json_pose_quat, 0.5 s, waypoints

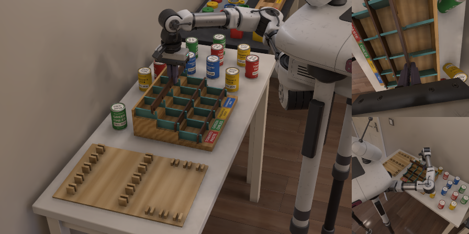R 696 37 142, -1 0 -100, 96 30 -1, 5. Base. Camera -276 1234 1056, 51 -64 -57, -79 -61 -3
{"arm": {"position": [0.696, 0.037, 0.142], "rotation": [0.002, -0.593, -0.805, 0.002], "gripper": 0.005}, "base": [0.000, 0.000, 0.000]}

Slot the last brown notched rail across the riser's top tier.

{"arm": {"position": [0.708, 0.020, 0.142], "rotation": [0.000, -0.594, -0.805, 0.003], "gripper": 0.000}}
